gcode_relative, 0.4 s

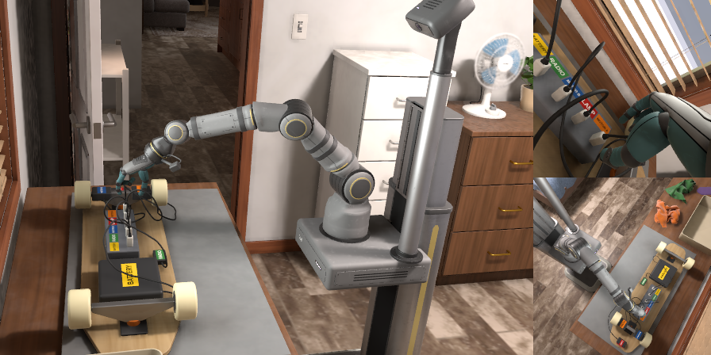R 667 -96 128, 11 -15 -98, 99 3 10, 29, tips 12 11 104, 13 68 105, 5 37 64. Base. Camera 767 1495 842, -27 -88 -38, -96 26 8

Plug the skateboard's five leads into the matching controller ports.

G91 G1 X-36.9 Y-0.4 Z49.4 A2.5 B-6.1 C-0.2 S29.0
M100 (middle) 0.0 0.1 -1.0
